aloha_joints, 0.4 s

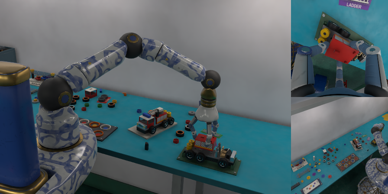R joints 23 67 -56 76 56 66 12, 400 -450 98, 0 0 -100, -10 -99 0, 60, tips 0 -37 146, 33 19 146, -33 19 146. Torso joints 587. Base. Camera -778 -595 757, 87 30 -39, 33 -94 2
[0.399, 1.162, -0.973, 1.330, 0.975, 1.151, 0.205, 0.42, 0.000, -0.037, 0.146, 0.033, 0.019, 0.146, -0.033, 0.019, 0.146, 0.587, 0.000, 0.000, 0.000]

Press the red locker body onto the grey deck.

[0.410, 1.170, -0.968, 1.321, 0.977, 1.148, 0.202, 0.32, 0.000, -0.024, 0.143, 0.017, 0.010, 0.141, -0.017, 0.010, 0.141, 0.587, 0.000, 0.000, 0.000]
